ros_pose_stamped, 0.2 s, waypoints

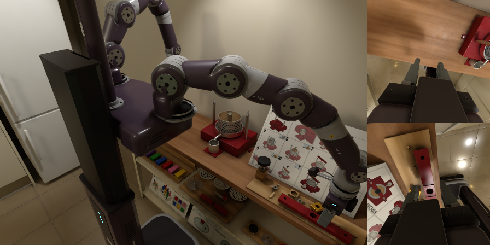R 306 -627 865, 0 6 -100, -100 -2 0, 56. L 417 208 1034, 1 0 -100, 6 -100 0, 45. Base. Camera -337 -653 1539, 58 62 -53, 71 -70 -4
right_pose: {position: {x: 0.3062, y: -0.6267, z: 0.8649}, orientation: {x: -0.715, y: 0.699, z: 0.021, w: 0.024}}
right_gripper: {position: 0.0564}
left_pose: {position: {x: 0.4171, y: 0.2077, z: 1.0335}, orientation: {x: -1.000, y: -0.029, z: -0.006, w: 0.002}}
left_gripper: {position: 0.0450}
base: {forward: 0.0000, left: 0.0000, turn_left: 0.000}

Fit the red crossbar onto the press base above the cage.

right_pose: {position: {x: 0.3085, y: -0.6283, z: 0.8565}, orientation: {x: -0.715, y: 0.699, z: 0.021, w: 0.024}}
left_pose: {position: {x: 0.4172, y: 0.2076, z: 1.0335}, orientation: {x: -1.000, y: -0.028, z: -0.006, w: 0.001}}
base: {forward: 0.0002, left: 0.0001, turn_left: 0.000}
